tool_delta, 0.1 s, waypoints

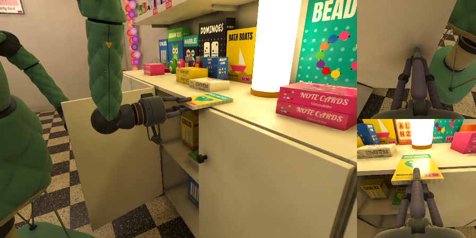R 23 168 597, 89 0 46, 39 -50 -77, 19. L -426 335 764, 60 27 -76, -60 -48 -64, 27. Camera 490, -1 34 94, 100 4 0

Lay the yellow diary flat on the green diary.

R511505496500499500481 L496501502500499499473
